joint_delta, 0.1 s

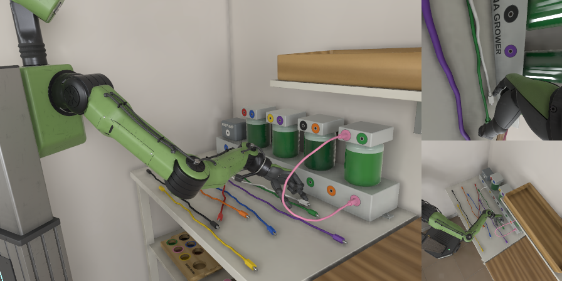R joints -1 53 86 -68 11, 413 -637 22, -33 -68 -65, 93 -35 -10, 50, tips 15 3 124, 15 90 125, 7 44 74, -10 40 66. Torso joints 729. Base. Camera -513 -856 508, 84 47 -28, 47 -88 -6

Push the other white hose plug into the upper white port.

R502510503507505499t500500500i500500500m500500500r500500500 B500500500
